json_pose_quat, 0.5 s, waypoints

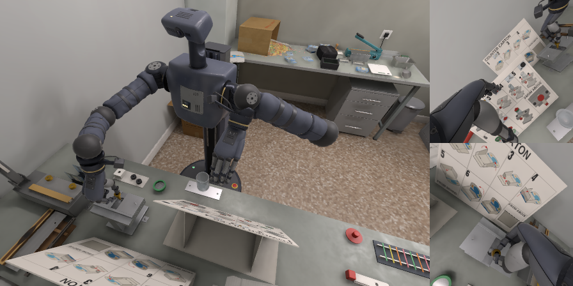R 605 -24 175, -35 -5 -94, 92 17 -35, 3, tips 16 33 124, 16 56 125, 7 45 62, -10 43 56, -22 42 51. L 401 300 315, 0 0 -100, -100 0 0, 96, tips 15 12 123, 21 -106 124, 4 -106 125, -13 -107 122, -28 -104 102. Base. Camera 752 461 811, -62 -33 -72, -48 88 0
{"right": {"position": [0.605, -0.024, 0.175], "rotation": [0.121, -0.630, -0.756, 0.132], "gripper": 0.003, "thumb": [0.016, 0.033, 0.124], "index": [0.016, 0.056, 0.125], "middle": [0.007, 0.045, 0.062], "ring": [-0.010, 0.043, 0.056], "little": [-0.022, 0.042, 0.051]}, "left": {"position": [0.401, 0.300, 0.315], "rotation": [0.000, 0.707, -0.707, 0.000], "gripper": 0.096, "thumb": [0.015, 0.012, 0.123], "index": [0.021, -0.106, 0.124], "middle": [0.004, -0.106, 0.125], "ring": [-0.013, -0.107, 0.122], "little": [-0.028, -0.104, 0.102]}, "base": [0.000, 0.000, 0.000]}

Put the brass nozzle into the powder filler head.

{"right": {"position": [0.605, -0.024, 0.172], "rotation": [0.123, -0.629, -0.755, 0.137], "gripper": 0.000, "thumb": [0.017, 0.046, 0.120], "index": [0.018, 0.045, 0.121]}}
